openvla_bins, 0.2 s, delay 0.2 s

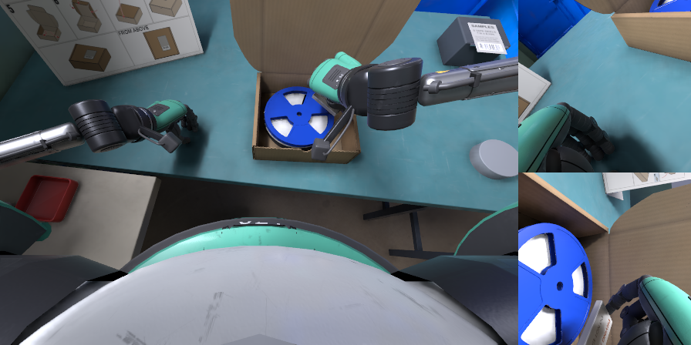R 159 -166 435, 43 -7 90, -66 -71 26, 44, tips 15 7 125, 15 86 126, 6 45 63, -10 43 56, -22 42 51. L -183 -100 511, 6 30 95, -34 90 -27, 19, tips 15 -32 123, 21 -65 126, 4 -66 125, -13 -68 121, -27 -70 109. Base. Head 0 63. Camera 463, 0 -33 -94

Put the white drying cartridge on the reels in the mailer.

109 130 137 128 128 129 75 128 128 128 128 128 128 128 128 128 128 128 128 128 128 128 128 128 128 128 128 128 74 128 129 128 128 128 128 128 128 128 128 128 128 128 128 128 128 128 128 128 128
